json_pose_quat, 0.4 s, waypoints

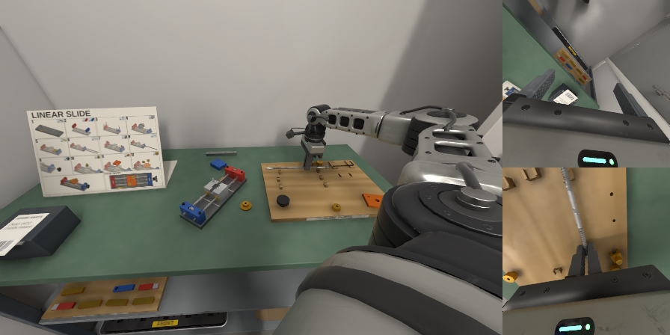R 354 -597 51, 0 0 -100, 75 -66 0, 7. L 420 261 301, 0 0 -100, 0 100 0, 110. Base. Head -43 36. Camera 104 -60 444, 59 -55 -59, -68 -73 0
{"right": {"position": [0.354, -0.597, 0.051], "rotation": [0.001, 0.911, 0.413, 0.000], "gripper": 0.007}, "left": {"position": [0.420, 0.261, 0.301], "rotation": [0.000, -0.001, 1.000, 0.000], "gripper": 0.110}, "base": [0.000, 0.000, 0.000], "head": [-0.749, 0.628]}

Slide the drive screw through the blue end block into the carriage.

{"right": {"position": [0.365, -0.459, 0.082], "rotation": [0.000, 0.980, 0.198, 0.002], "gripper": 0.001}, "left": {"position": [0.420, 0.262, 0.301]}}
